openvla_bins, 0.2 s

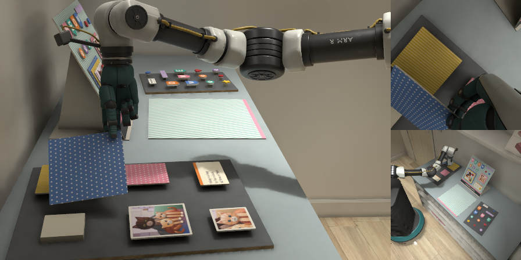R -160 8 942, 14 88 -45, -15 47 87, 0, tips 16 40 124, 23 54 125, 6 52 125, -10 42 56, -22 42 51. Base. Camera 506, 4 -92 -39

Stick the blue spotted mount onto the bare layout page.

128 128 128 128 128 128 0 128 128 128 128 128 128 128 128 128 128 128 128 128 128 128 90 129 125
